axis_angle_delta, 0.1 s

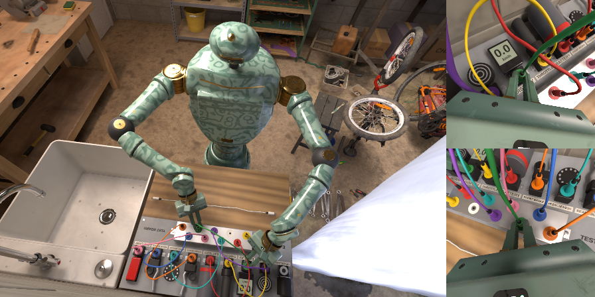R 583 -68 63, 55 31 -78, 50 -86 1, 11. L 690 147 59, 45 -43 -78, -70 -72 -1, 11. Base. Camera 823 39 997, -55 -5 -83, -13 99 3

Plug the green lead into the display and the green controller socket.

right position: 0.0 0.1 -1.8; rotation: -0.29 0.95 0.11 1.1; gripper: 0.0
left position: -0.1 -0.1 -1.9; rotation: 0.51 0.84 -0.19 0.9; gripper: 0.0
base: 0.0 0.0 0.0
